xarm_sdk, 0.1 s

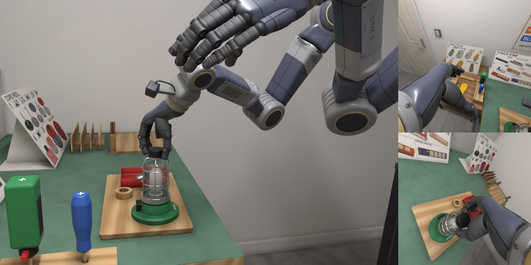R 531 -217 184, -1 0 -100, 56 -83 -1, 44, tips 14 17 124, 24 77 125, 6 76 126, -10 41 63, -22 40 56. L 500 106 423, 42 -47 -78, -80 -59 -7, 96, tips 15 12 123, 21 -106 124, 4 -106 125, -13 -107 122, -28 -104 102. Base. Camera 623 547 423, -25 -94 -23, -97 24 5
right.set_servo_cartesian([531.3, -217.3, 184.1, -179.6, 0.4, 34.3])
right.set_gripper_position(394)
right.move_thumb(14.0, 17.1, 124.4)
right.move_index(24.4, 77.4, 125.4)
right.move_middle(5.8, 75.7, 125.7)
right.move_ring(-9.6, 41.2, 62.6)
right.move_little(-21.9, 40.3, 56.5)
left.set_servo_cartesian([500.1, 106.1, 423.0, -174.6, -38.6, -56.8])
left.set_gripper_position(850)
left.move_thumb(15.0, 12.0, 123.1)
left.move_index(21.1, -105.6, 124.2)
left.move_middle(4.0, -106.2, 125.3)
left.move_ring(-12.6, -106.9, 121.5)
left.move_little(-28.2, -104.4, 102.2)
base.move(0.0, 0.0, 0.0)

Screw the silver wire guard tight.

right.set_servo_cartesian([531.7, -217.3, 185.3, -179.5, 0.4, 34.3])
right.set_gripper_position(402)
right.move_thumb(14.8, 17.0, 124.4)
right.move_index(23.4, 77.8, 125.4)
right.move_middle(5.8, 76.5, 125.7)
right.move_ring(-9.6, 40.2, 65.0)
right.move_little(-20.9, 39.4, 58.5)
left.set_servo_cartesian([500.2, 105.9, 422.9, -174.6, -38.6, -56.7])
